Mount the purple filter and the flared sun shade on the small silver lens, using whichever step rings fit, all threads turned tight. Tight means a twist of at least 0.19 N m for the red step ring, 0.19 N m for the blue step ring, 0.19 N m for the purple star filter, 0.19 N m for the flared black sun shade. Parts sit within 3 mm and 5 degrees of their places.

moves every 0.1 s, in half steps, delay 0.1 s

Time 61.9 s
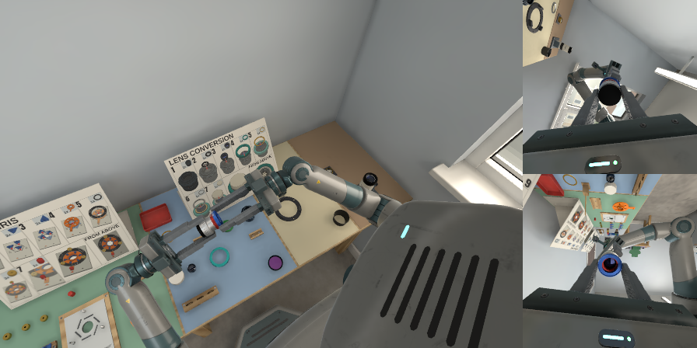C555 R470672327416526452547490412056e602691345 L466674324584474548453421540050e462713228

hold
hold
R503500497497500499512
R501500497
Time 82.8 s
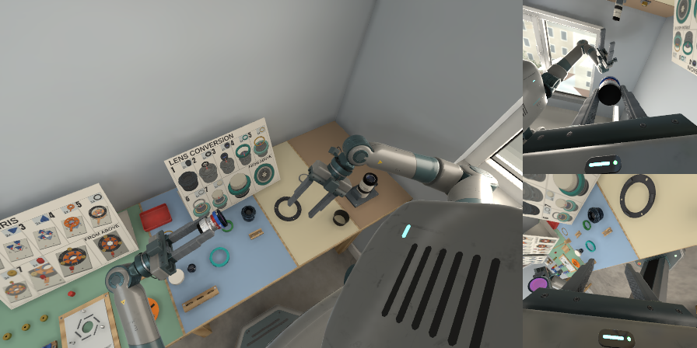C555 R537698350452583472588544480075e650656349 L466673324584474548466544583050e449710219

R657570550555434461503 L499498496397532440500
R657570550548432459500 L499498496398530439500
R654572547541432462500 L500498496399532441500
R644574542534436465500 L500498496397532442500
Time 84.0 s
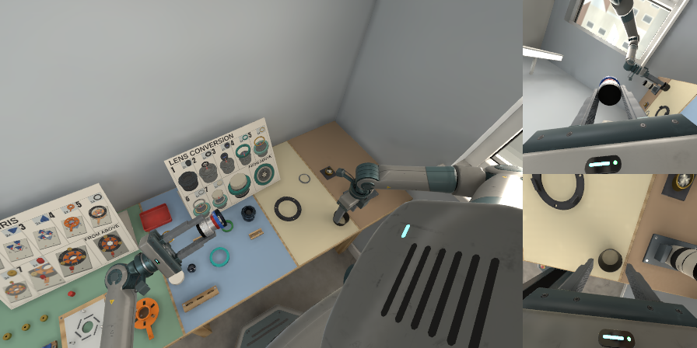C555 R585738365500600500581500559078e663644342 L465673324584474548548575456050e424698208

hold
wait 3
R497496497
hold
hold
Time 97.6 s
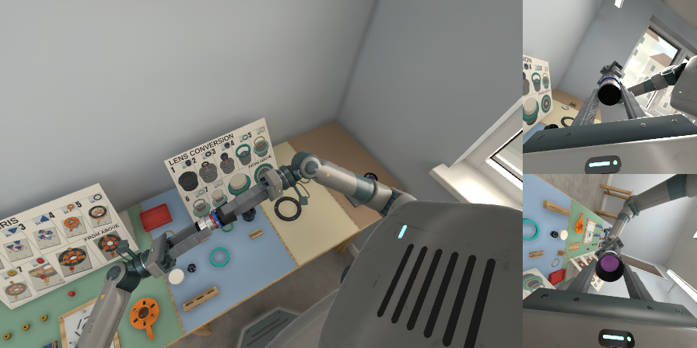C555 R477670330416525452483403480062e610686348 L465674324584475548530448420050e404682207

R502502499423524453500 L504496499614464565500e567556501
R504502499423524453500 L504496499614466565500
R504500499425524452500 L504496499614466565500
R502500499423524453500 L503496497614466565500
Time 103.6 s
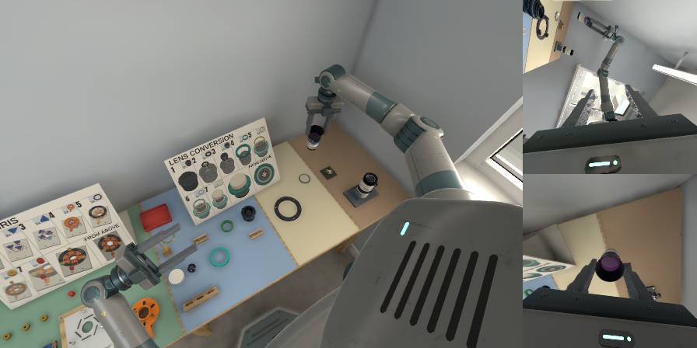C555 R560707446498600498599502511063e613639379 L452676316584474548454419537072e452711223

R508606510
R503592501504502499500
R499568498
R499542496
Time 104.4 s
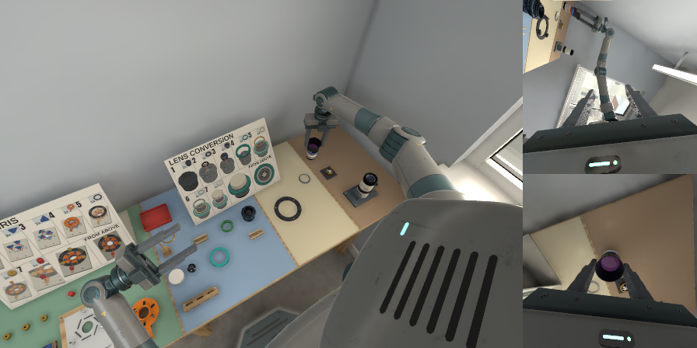C555 R562730450500600500600500506063e606648377 L452676316584474548454419537072e452711223

hold
hold
L499500496
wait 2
R500502496500500500518
hold
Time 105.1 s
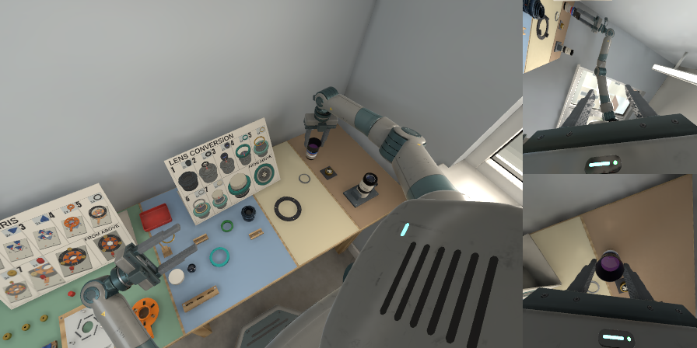C555 R562730450500600500600500506063e606648377 L451676316584474548454419537072e452711222

hold
hold
R499482496
R499454496
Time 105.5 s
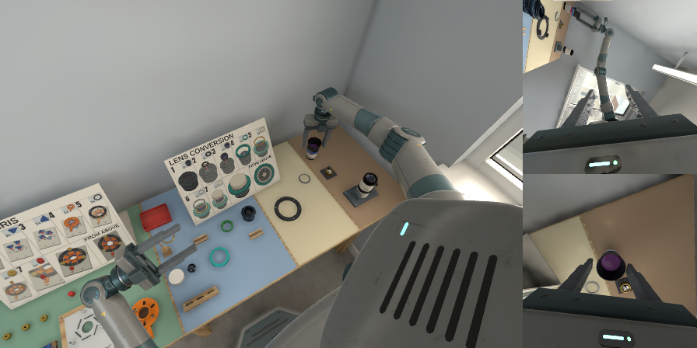C555 R562731450500600500600500506081e606648377 L451676316584474548454419537072e452711222

R500432494507506502500
R502424484520514503500
R506426476533524506500
R506430467540530510500
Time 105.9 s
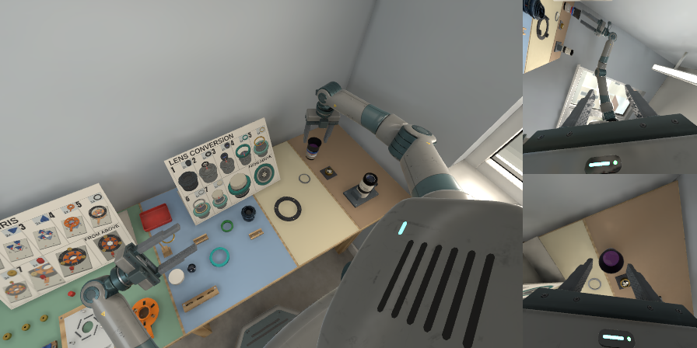C555 R562721449499600507600500502081e612645377 L451676316584474548454419537072e452711222

R507434463549538515500
R503440460551540521500
R502448461547538522500
R498458468536530520500
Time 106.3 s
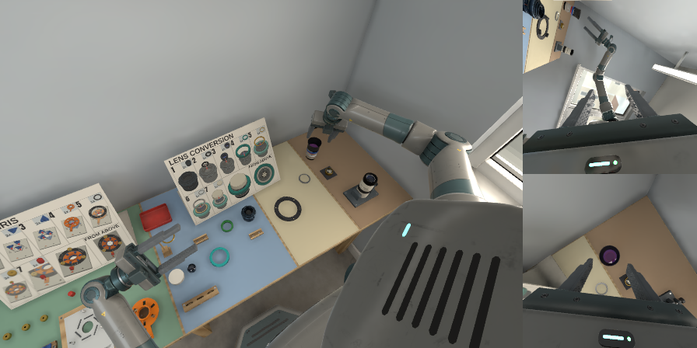C555 R563710443496593536598511482081e632643369 L452676316584474548454419537072e452711222

R498474479522518513500
R499486492
hold
hold
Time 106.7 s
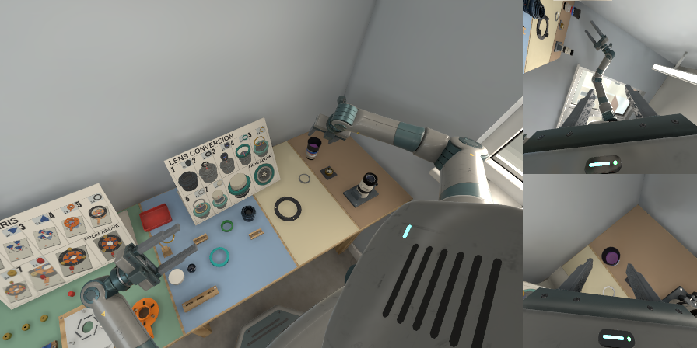C555 R563706440494587548594521474081e640643364 L451676316584474548454419537072e452711223

hold
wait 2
R499496496
R496496495
hold
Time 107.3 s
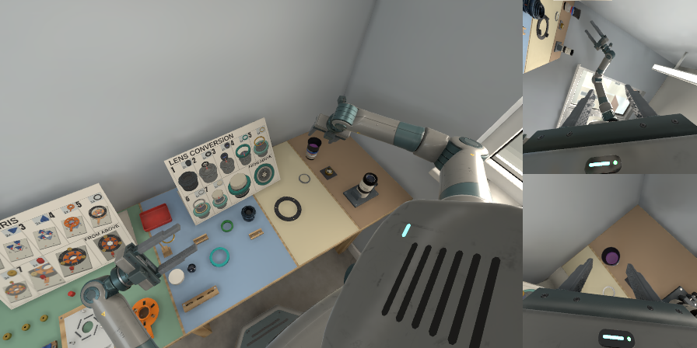C555 R563706440494588548594521474081e641643364 L452676316584474548454419537072e452711223

hold
hold
hold
hold
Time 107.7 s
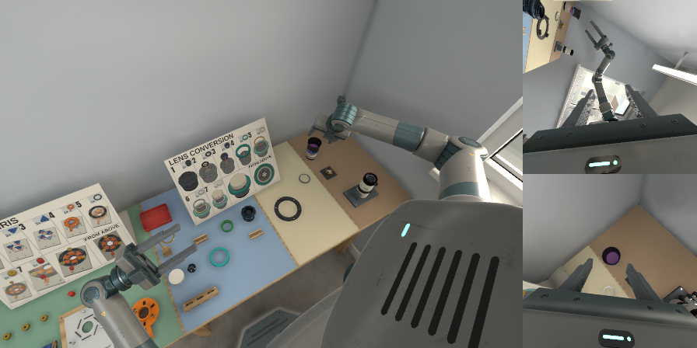C555 R563706440494588548594521474081e640643364 L451676316584474548454419537072e452711223

hold
hold
hold
hold
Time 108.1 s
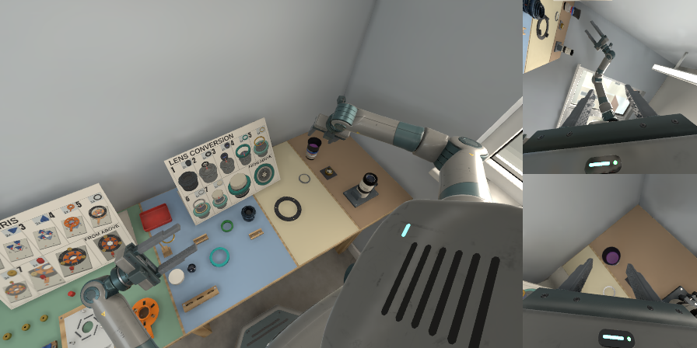C555 R563706440494588548594521474081e640643364 L452676316584474548454419537072e452711223

hold
hold
hold
hold
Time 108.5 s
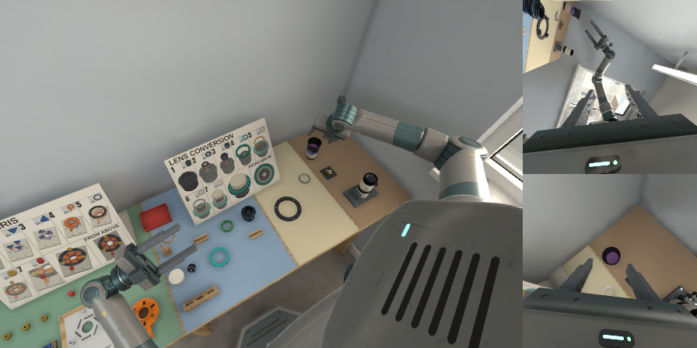C555 R563706440494588548594521474081e640643364 L451676316584474548454419537072e452711223

done
